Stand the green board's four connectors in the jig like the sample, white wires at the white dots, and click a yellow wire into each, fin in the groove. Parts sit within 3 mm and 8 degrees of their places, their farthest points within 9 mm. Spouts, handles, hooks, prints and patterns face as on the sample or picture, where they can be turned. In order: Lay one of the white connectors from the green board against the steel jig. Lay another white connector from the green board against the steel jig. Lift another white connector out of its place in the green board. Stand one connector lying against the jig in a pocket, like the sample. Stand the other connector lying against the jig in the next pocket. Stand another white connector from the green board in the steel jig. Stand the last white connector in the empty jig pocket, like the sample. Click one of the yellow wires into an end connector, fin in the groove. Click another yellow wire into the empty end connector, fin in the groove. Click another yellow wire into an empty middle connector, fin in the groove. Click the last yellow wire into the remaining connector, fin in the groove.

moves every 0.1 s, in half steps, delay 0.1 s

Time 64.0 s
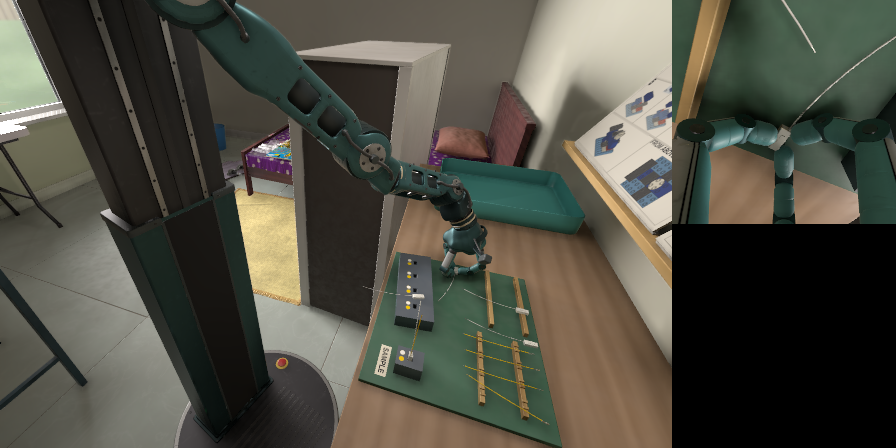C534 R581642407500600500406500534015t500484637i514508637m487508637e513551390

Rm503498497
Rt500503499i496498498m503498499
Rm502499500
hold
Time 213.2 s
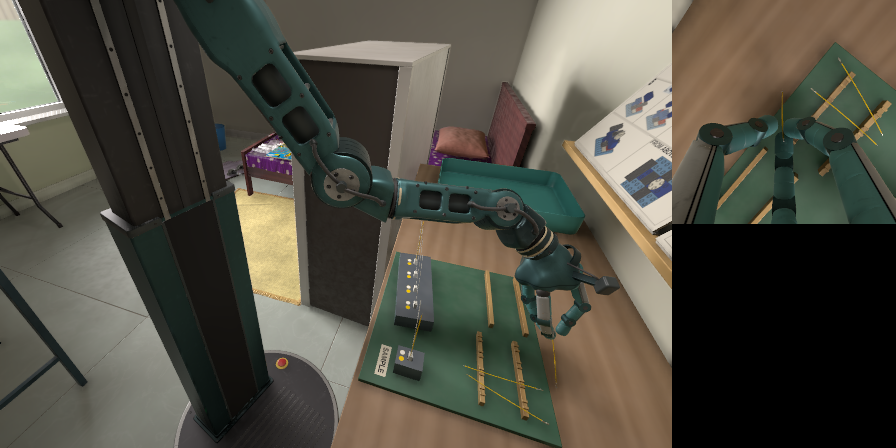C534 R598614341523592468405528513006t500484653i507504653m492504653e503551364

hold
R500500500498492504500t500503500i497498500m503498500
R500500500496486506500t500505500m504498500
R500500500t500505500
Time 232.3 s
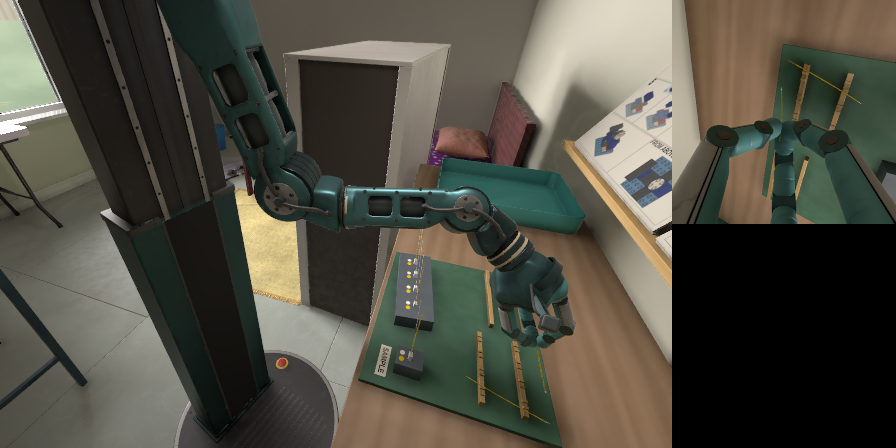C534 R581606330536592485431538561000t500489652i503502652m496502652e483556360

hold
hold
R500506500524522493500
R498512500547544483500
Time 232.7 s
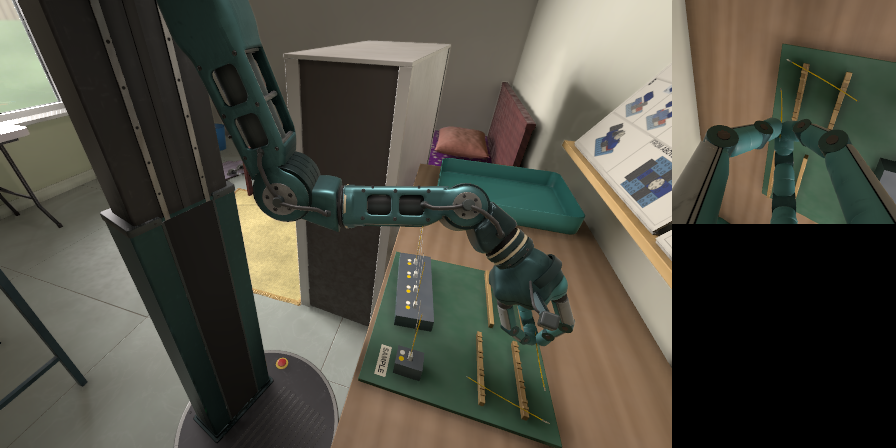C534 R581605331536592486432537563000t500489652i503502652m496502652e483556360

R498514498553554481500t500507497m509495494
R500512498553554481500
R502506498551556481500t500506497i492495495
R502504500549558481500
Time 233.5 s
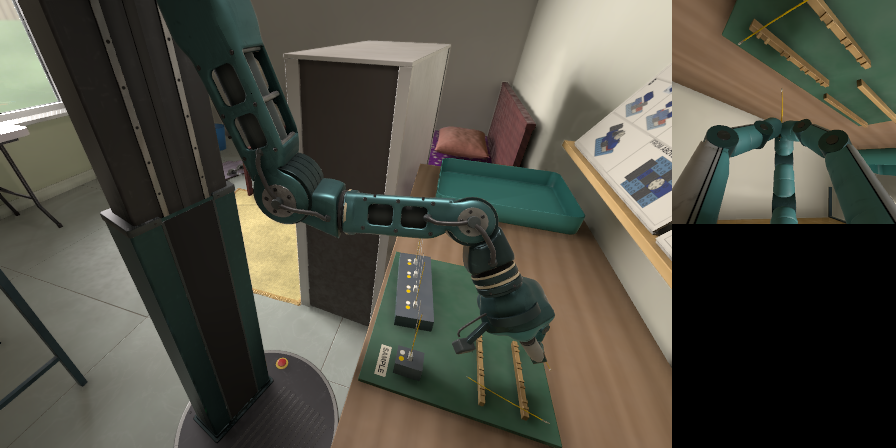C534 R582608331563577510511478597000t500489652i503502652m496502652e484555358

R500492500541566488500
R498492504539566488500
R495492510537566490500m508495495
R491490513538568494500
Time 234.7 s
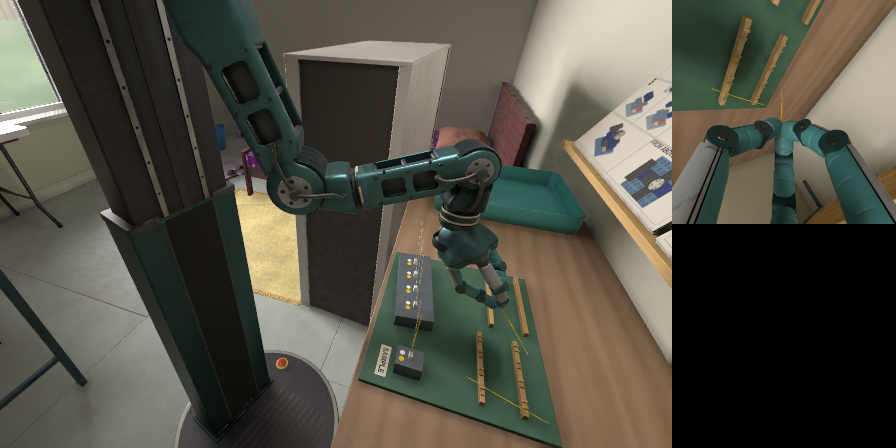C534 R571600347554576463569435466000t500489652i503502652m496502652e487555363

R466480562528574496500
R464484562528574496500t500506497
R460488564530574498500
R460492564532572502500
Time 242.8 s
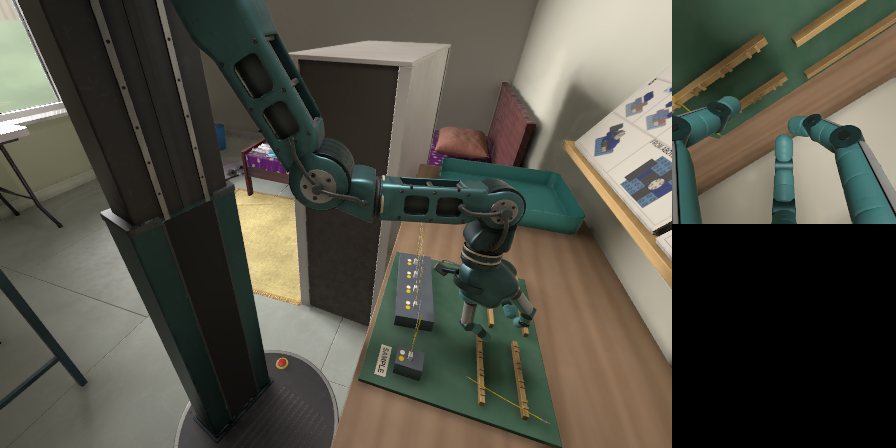C534 R582615346561579497576442529037t500446653i512507653m489506653e495551360

R489512481470432498500
R485514483468432500500
R483514485466434502500
R481516487464436504500
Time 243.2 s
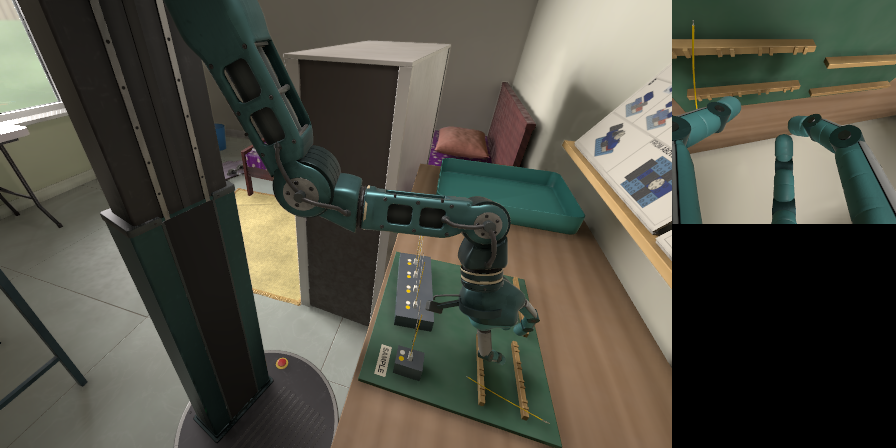C534 R580617342560579512548453574037t500446653i512507653m489506653e490553359

R477518487462436508500
R475518487461436510500
R475518485461438510500
R475518485459440512500
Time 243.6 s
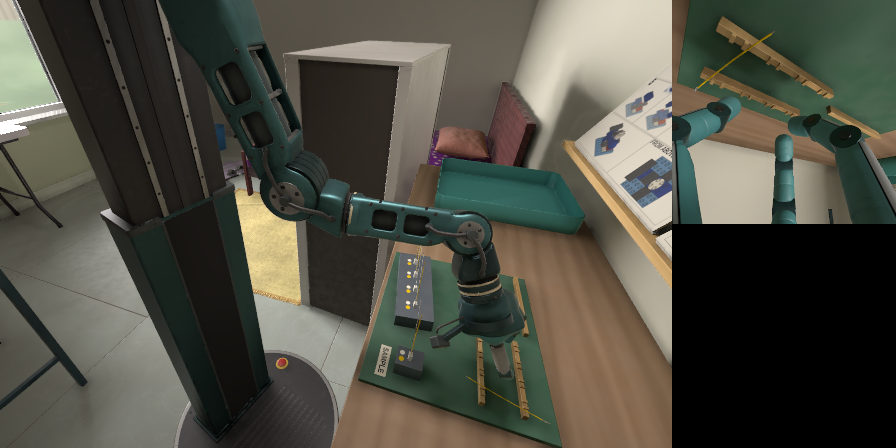C534 R576621339548586516507479597037t500446653i512507653m489506653e485555359

R477516483457440515500
R477516483457440515500
R481514483457442515500
R483512483455444515500
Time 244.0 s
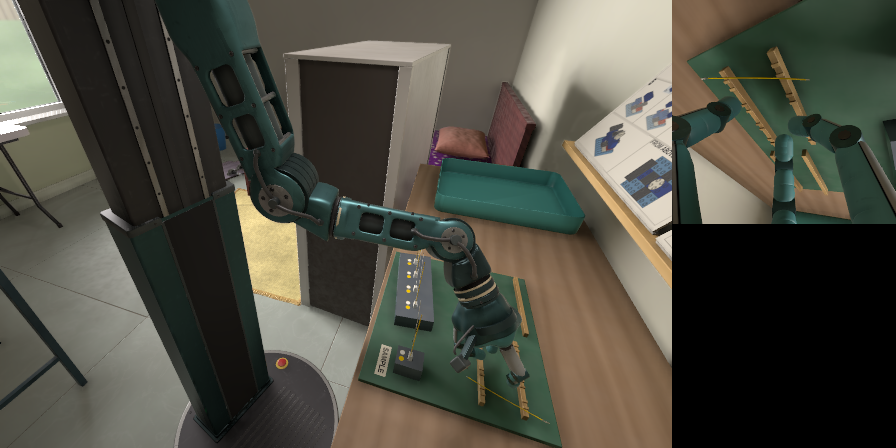C534 R571624335535593507468505595037t500446653i512507653m489506653e481556360

R483510483455444515500
R485510483457448515500
R491506488473468510500
hold
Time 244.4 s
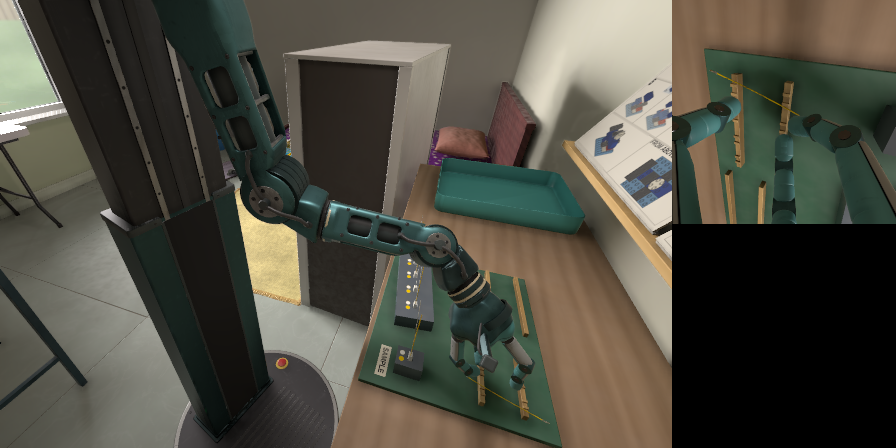C534 R566627330524596486427528563037t500446653i512507653m489506653e477557361

R500500500
hold
R500504500
R500526500500500500500
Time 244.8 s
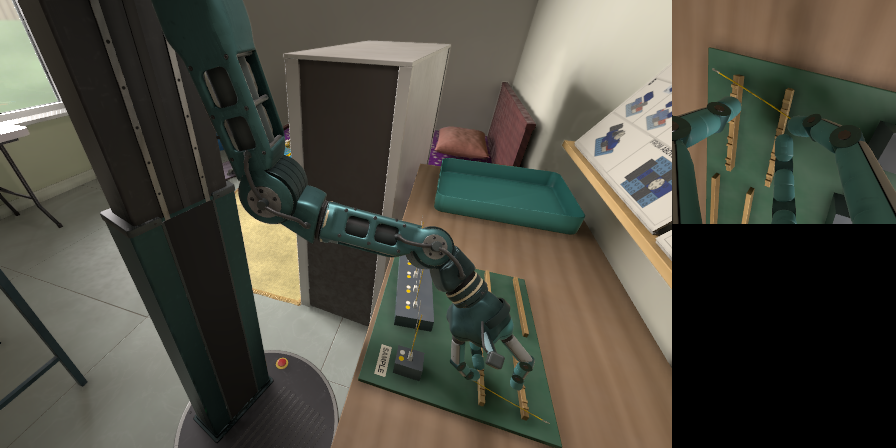C534 R566628330524596483424529558037t500446653i512507653m489506653e477558361

R500546502
R500544502
R500530500
R500514500
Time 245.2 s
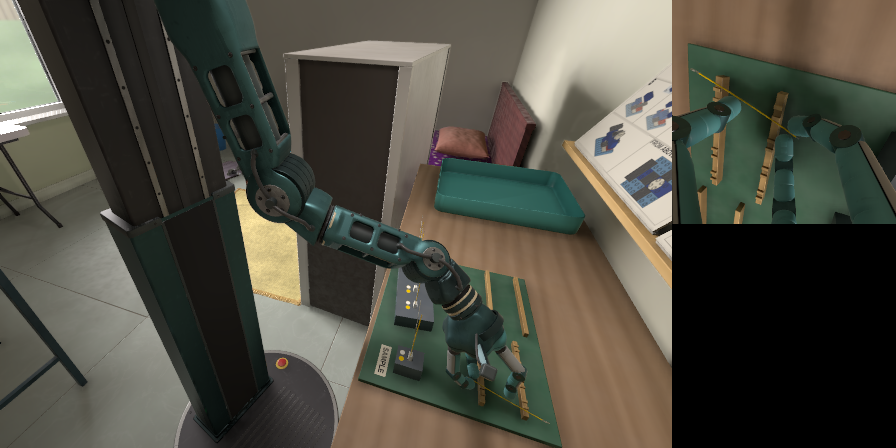C534 R566635330523596483424529558037t500446653i512507653m489506653e480557361

hold
hold
Ri502501500
hold
hold
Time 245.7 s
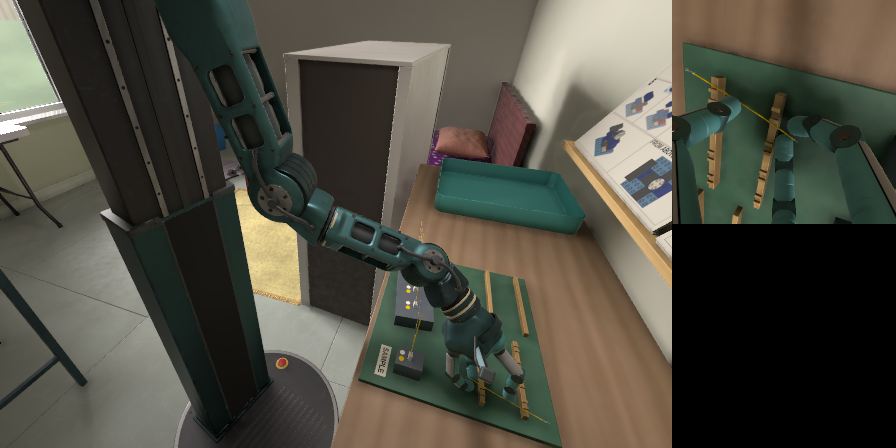C534 R566637330524596483424529558037t500446653i512507652m490506653e481556360

Ri498499500m502499500
hold
Rm502499500
Ri498499500m503499500
Ri498499500
Ri498499500
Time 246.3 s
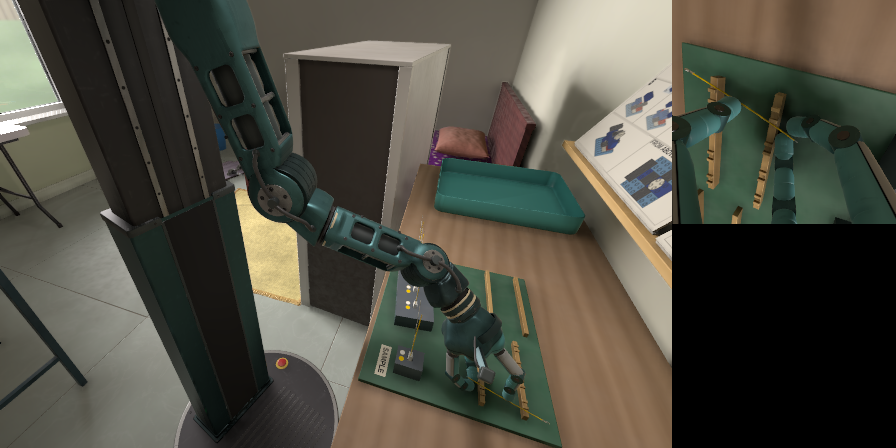C534 R566637330524596483424529558034t500446653i510506652m492505653e481556360

Ri498499500
Ri498499500
hold
Ri498499500m499500500
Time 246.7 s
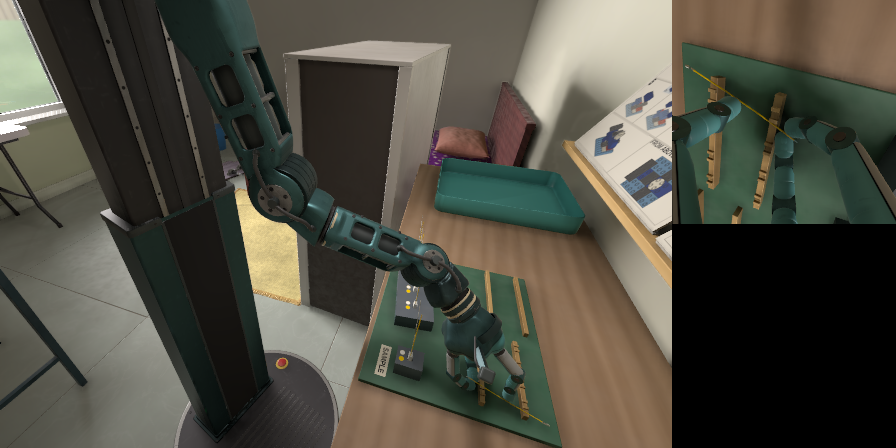C534 R566637330524596483424529558031t500446653i508505653m493504653e481556360

Ri497498500m498501500
hold
Ri499499500m499500500
Ri501500500m501500500
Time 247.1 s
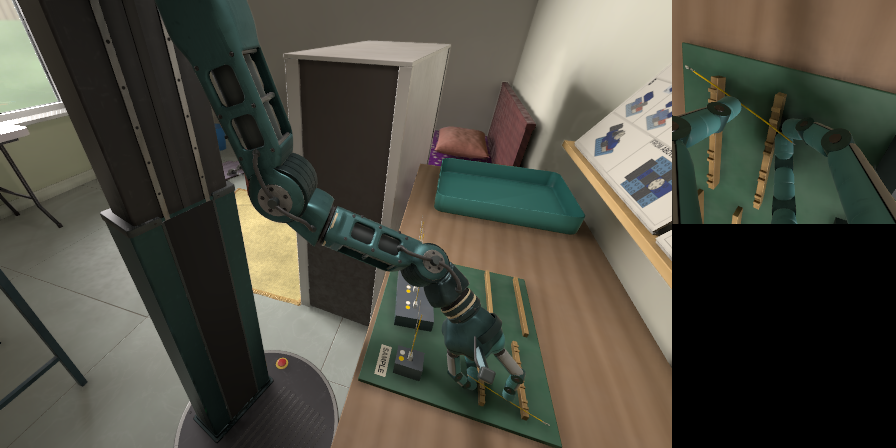C534 R566637330524596483424529558030t500446653i506503653m492505653e481556360

hold
R502494498
R504488498500502498500
R506478496
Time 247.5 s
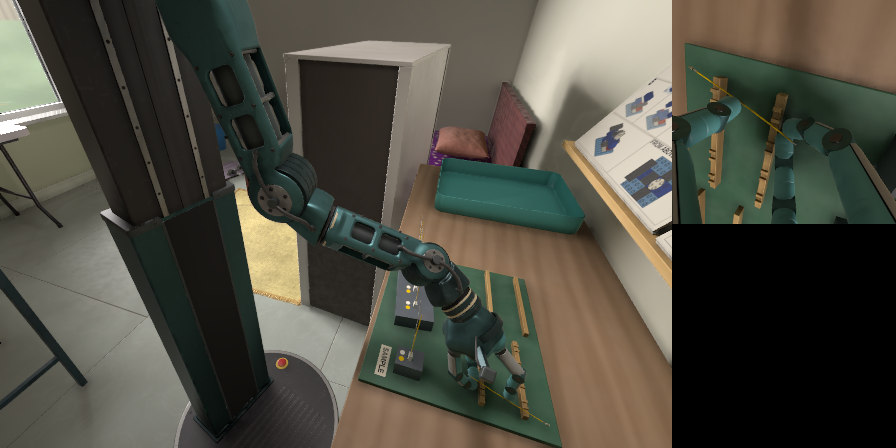C534 R566636330524596483424529558030t500446653i507504653m492504653e481556360

R510466493498504498500m501499499
R515458489498506496500
R515460489498506496500
R517458487498506496500
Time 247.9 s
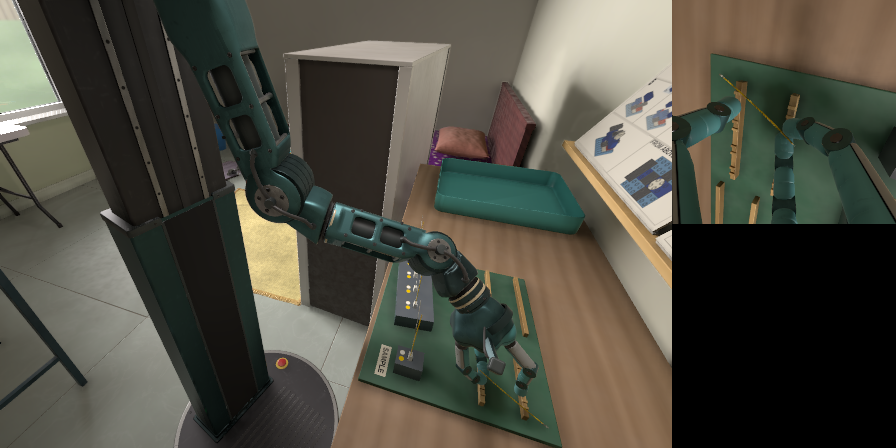C534 R568630329525595481426531560030t500446653i507504653m493504652e480557361

R519456485498506494500
R523458483498506494500
R525462480498506496500
R527464480498506496500
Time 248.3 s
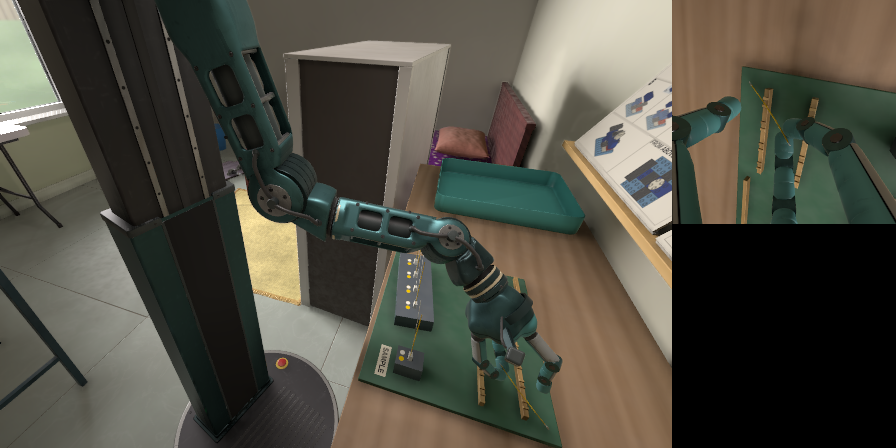C534 R573620325528593478431535563030t500446653i507504653m493504652e481556360

R525470480500506496500
R523476483500504496500
R517484487498504498500
R512488491498502498500
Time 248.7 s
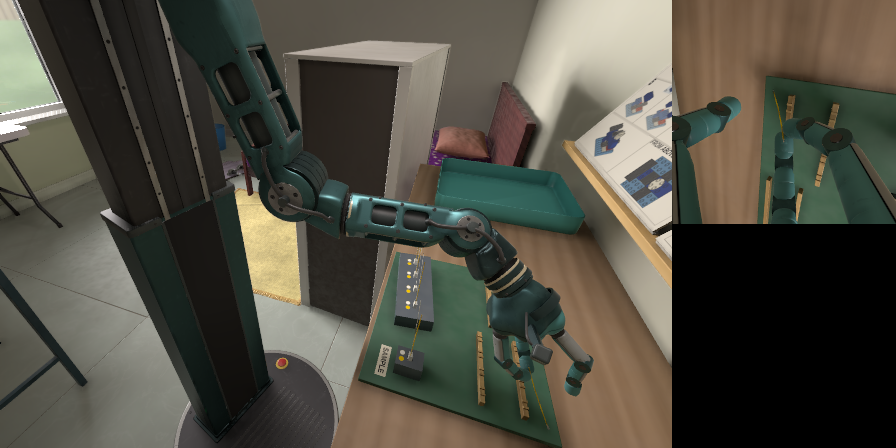C534 R578614321530593476434538565030t500446653i507504653m493504652e485555359

R508492496
R504496496
hold
hold
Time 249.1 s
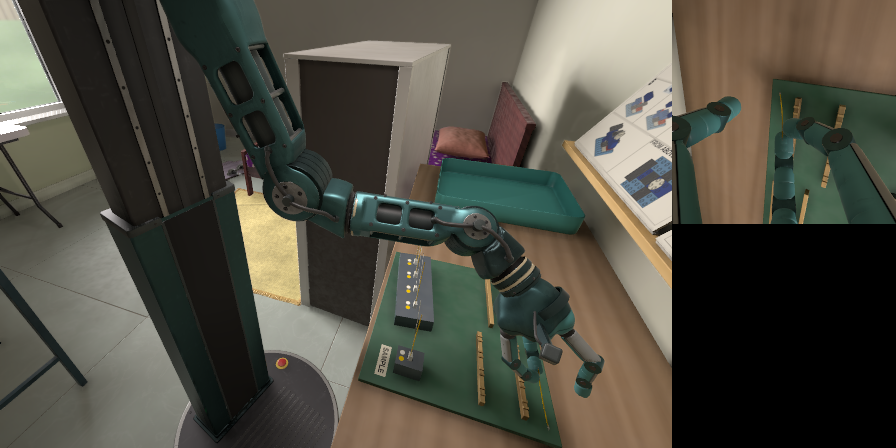C534 R580612320530592476435538565030t500446653i507504653m493504652e487554358

hold
Rt500522500
Rt500517503
Rt500517502
Rt500517500
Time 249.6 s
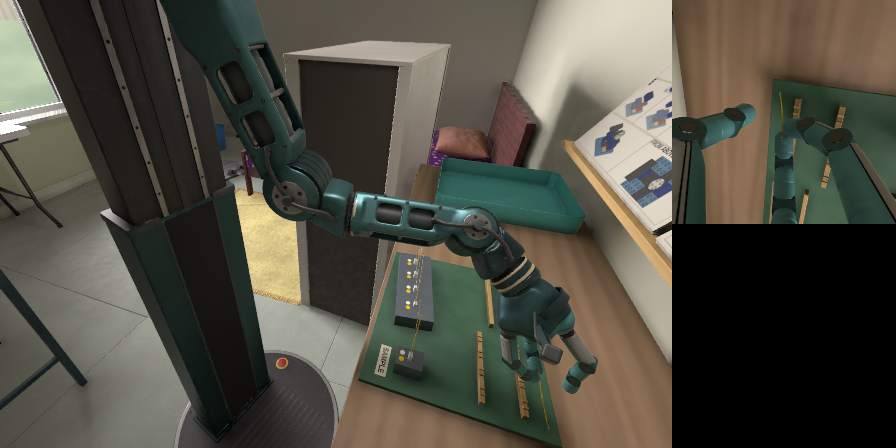C534 R580612320530592476435539565019t500462654i507504653m493504652e487554358

Rt500520498
Rt500517498
hold
Rt500503499
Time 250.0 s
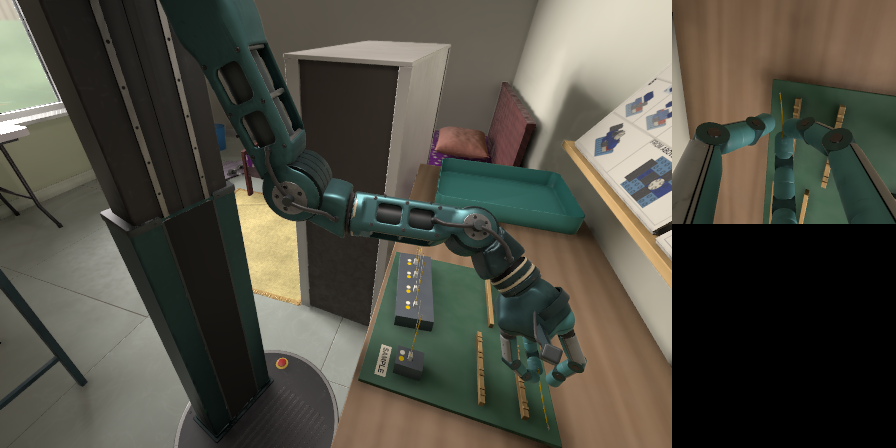C534 R580612320530592476435539565006t500482653i507504653m493504652e487554358

hold
hold
R500500500508522494500t500505500i497498499m503498500
R502500500513540489500
R502498500510530491500t500505500i497498500
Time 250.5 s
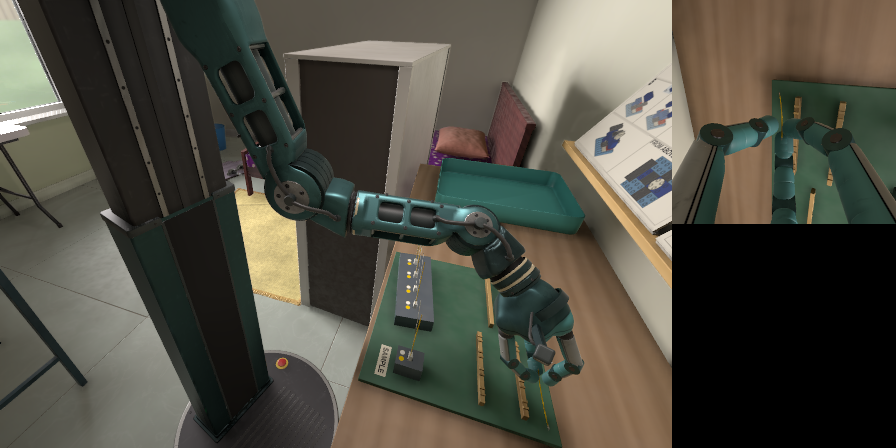C534 R580612320530592476443538573001t500486652i506503652m494503652e488554359

Rt500505500i499500500
R500500500500502500500t500503499i497498498m503498498
Rt500506497i492496495m507496495
Rt500507495i490494493m510494493
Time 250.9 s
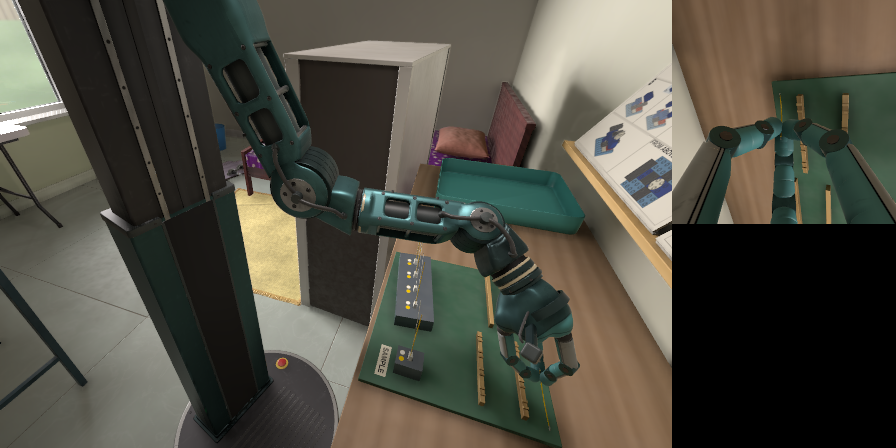C534 R580612320530592475451537579000t500489653i504503652m495503652e490553359

Ri491495494m509495494
Rt500508496i490495494m509495495
hold
hold
Rm509495495
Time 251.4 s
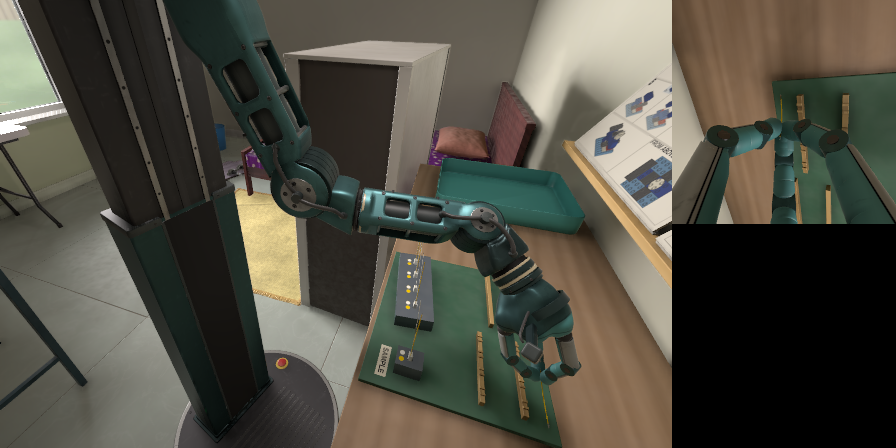C534 R580612320530592475451537579000t500489652i504502652m497502652e490553359

R498500502
hold
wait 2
R500492500
R498482500
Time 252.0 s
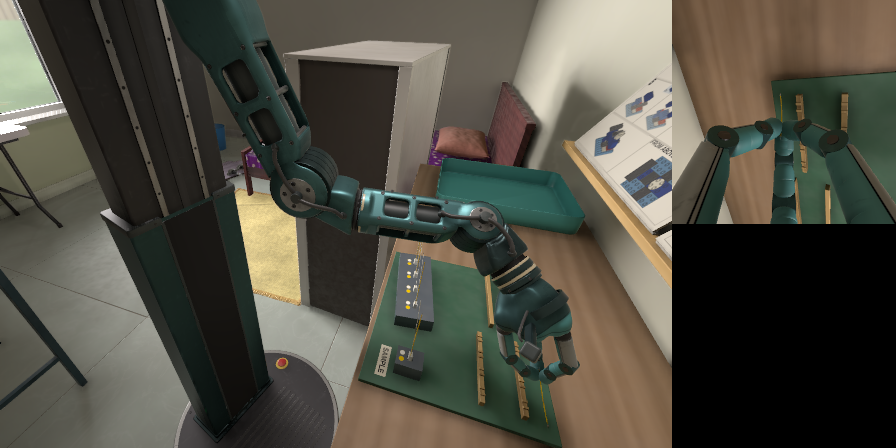C534 R580612320530592475451537579000t500489652i504502652m497502652e490553359

R492470504
R488464509
R490474507
hold
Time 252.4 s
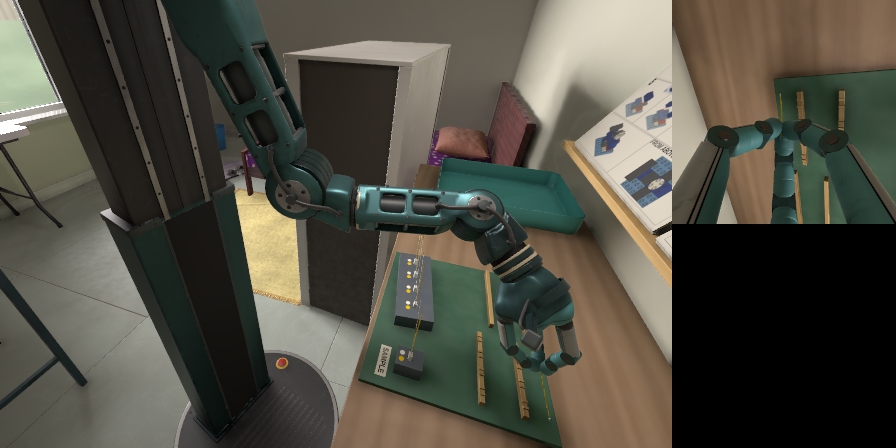C534 R578606321530592475451537579000t500489652i504502652m497502652e487554360

R500500500
hold
hold
hold
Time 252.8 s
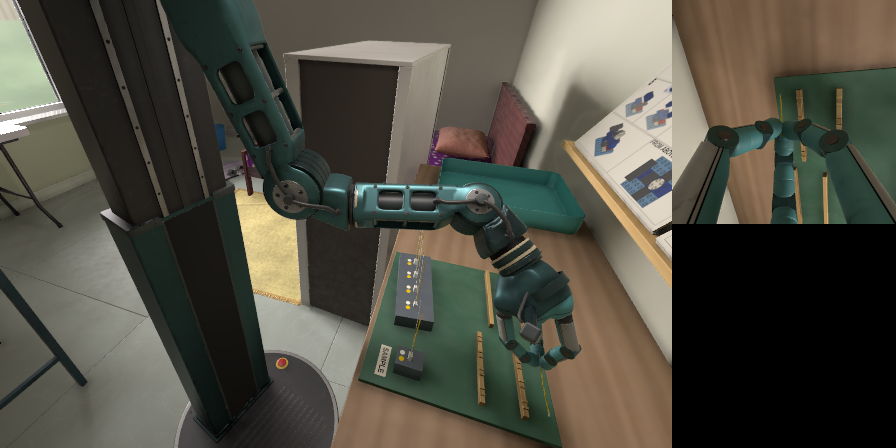C534 R578605321530592475451537579000t500489652i504502652m497502652e487555360

hold
R500500498
R502500498
hold
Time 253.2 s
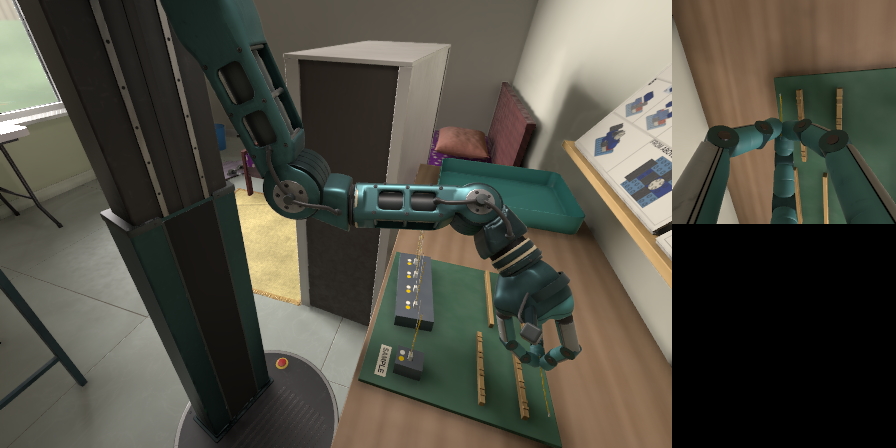C534 R578605321530592475451537579000t500489652i504502652m497502652e487554360

hold
hold
R498498504519522489500t500507497
R496496506541542480500
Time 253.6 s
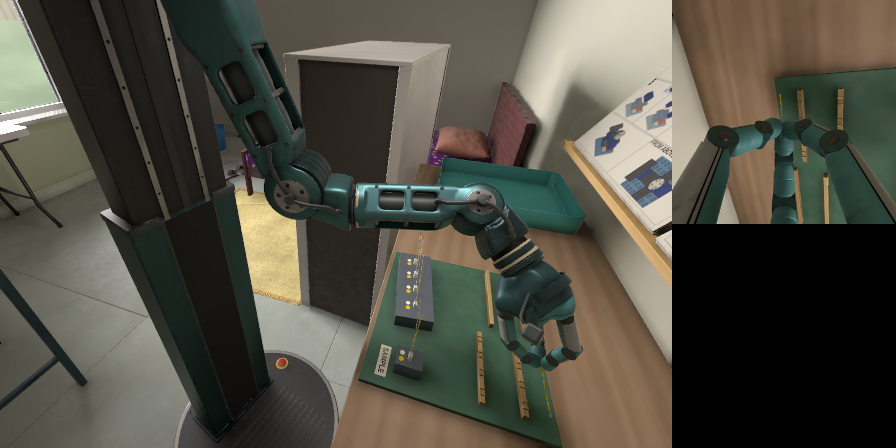C534 R578605321531592476453536581000t500489652i504502652m497502652e487554360

R496494508549550475500i491495495m508495495
R498496508547552475500
R501492510547554475500
R503488514547552475500
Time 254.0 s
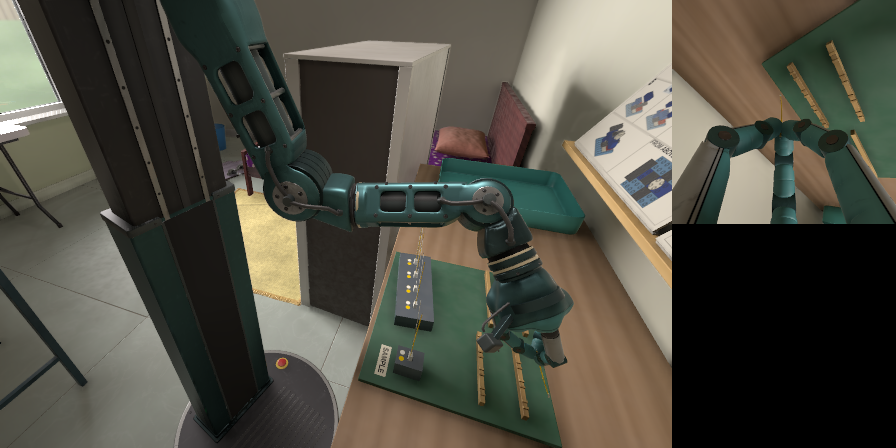C534 R578604323541591493487513598000t500489653i504502652m497502652e487554358

R501486516547552477500
R501486518547554479500
R501482522547556481500
R502482526547554483500
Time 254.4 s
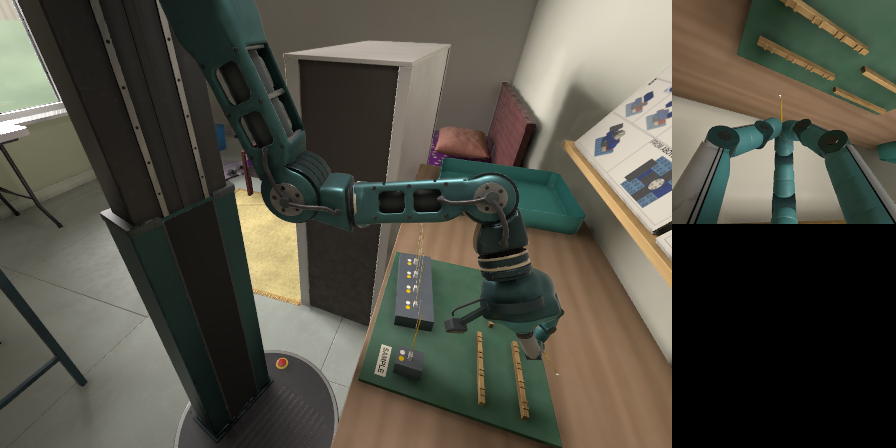C534 R579601327558581505531473591000t500489653i504502652m497502652e487554357

R500480528547554485500
R498480532545556487500t500506497
R496480538545556489500
R494480542548556491500
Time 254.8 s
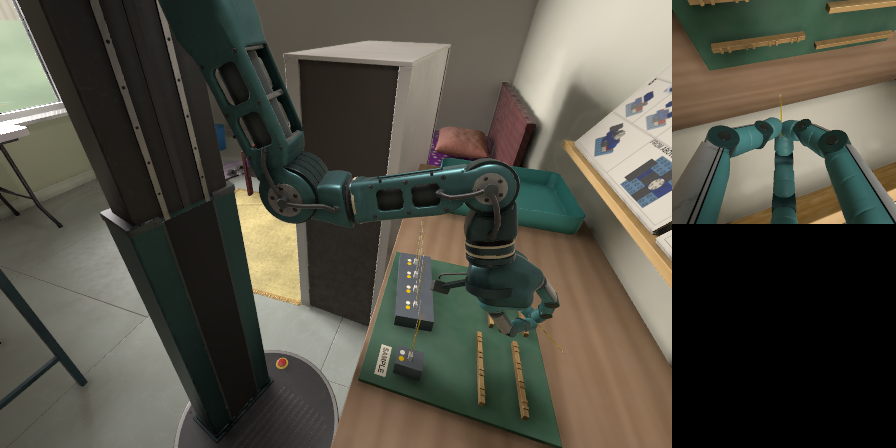C534 R579596334569572504558441557000t500489653i504502652m497502652e486555357

R489480547548558493500
R485482551546560497500
R481484553544560501500
R479486555542560502500
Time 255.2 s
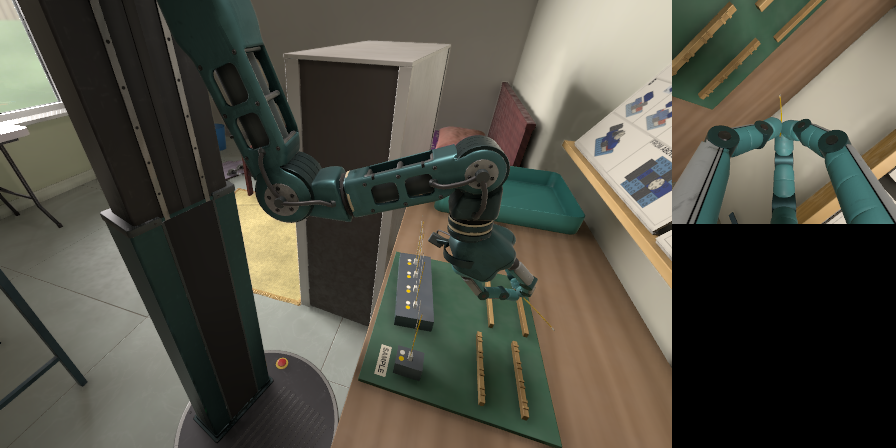C534 R577592343572569498569428511000t500489653i504502652m497502652e484555359

R475488552540562504500
R473492548538564506500
R468496542535566508500
R464500538533566510500
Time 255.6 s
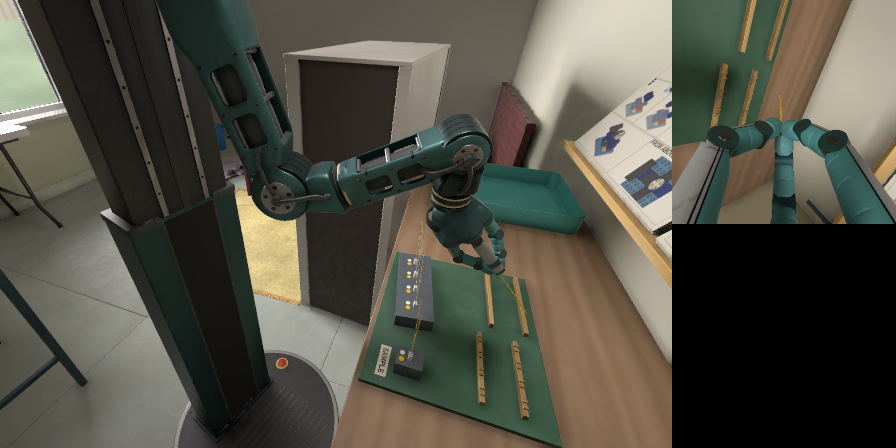C534 R570590356566574485561436453000t500489653i504502652m497502652e481556362

R462502534531568512500
R462504532529568514500
R462506532531568514500
R464506532531568514500
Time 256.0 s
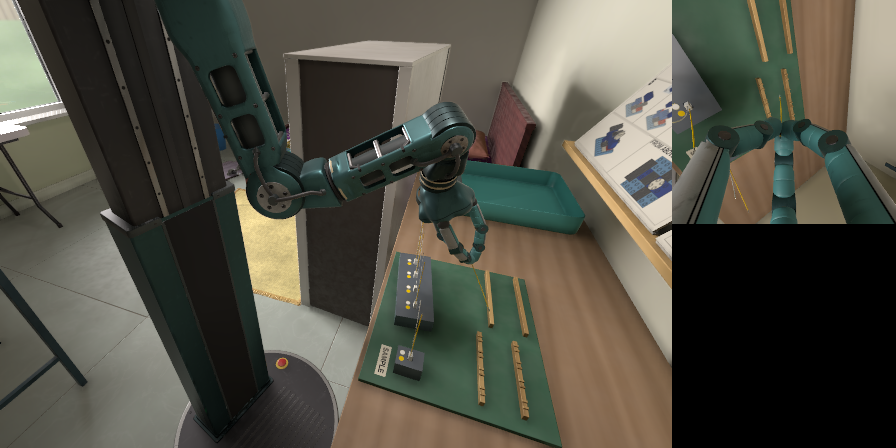C534 R562591363547584474532456416000t500489653i504502652m497502652e478557364

R466506534531566516500
R466504536531566518500
R468502538533564518500
R472502542533564518500
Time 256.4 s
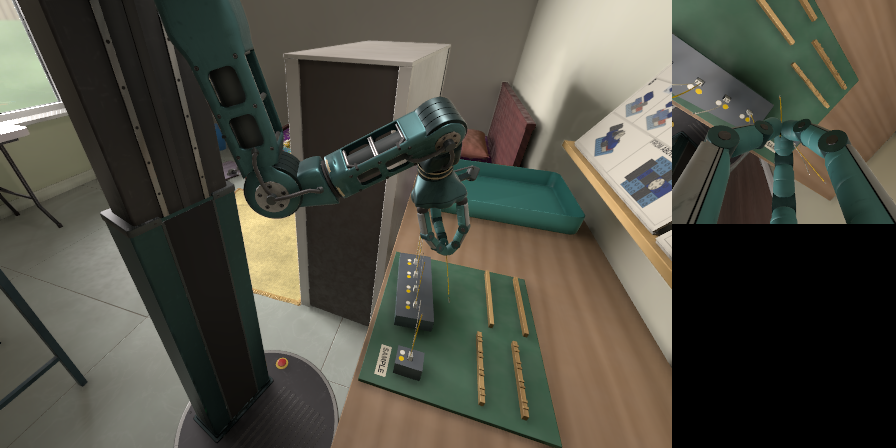C534 R554592371523594477490479403000t500489653i504502652m497502652e477558365

R476504541531560518500
R480508539529552516500
R488518529519532511500
R497524518
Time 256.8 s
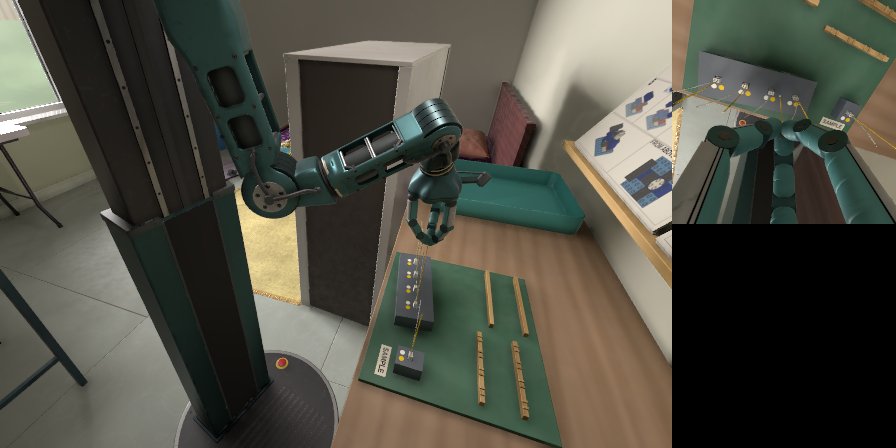C534 R549593380505600493452496412000t500489653i504502652m497502652e476558365

R500518508
hold
hold
hold
R504502498
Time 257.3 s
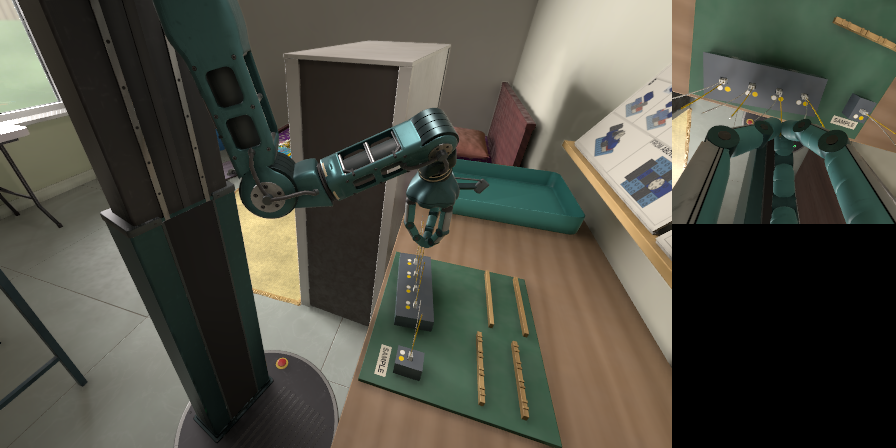C534 R548597382503600494451496413000t500489653i504502652m497502652e475558366

R508502496
R506502498
hold
hold
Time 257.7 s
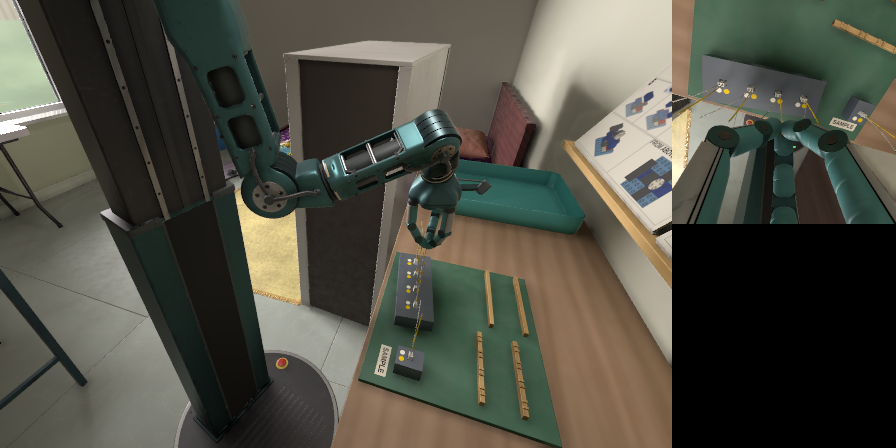C534 R549597381503600494451496413000t500489653i504502652m497502652e476558366

hold
R498502498
R498504498
R498504500
R498504500
